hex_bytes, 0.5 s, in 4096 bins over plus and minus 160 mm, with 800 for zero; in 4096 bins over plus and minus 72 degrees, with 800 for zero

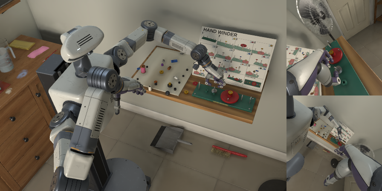R -127 729 722, -1 100 0, 53 0 85, 96, tips 15 -12 123, 21 106 124, 4 106 125, -13 107 122, -28 104 102. L 304 1118 1175, 0 100 -10, -89 4 45, 19, tips 17 -23 106, 17 -71 108, 6 -44 69, -10 -42 62, -22 -41 56. Base. Camera 1186, -6 70 71, 100 9 0

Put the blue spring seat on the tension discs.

8008008008008008000008008008008008008008008008008008008008008008007F68E872C8028087BBCCB80080080080080080080080081D80180781C80880A81C800800800
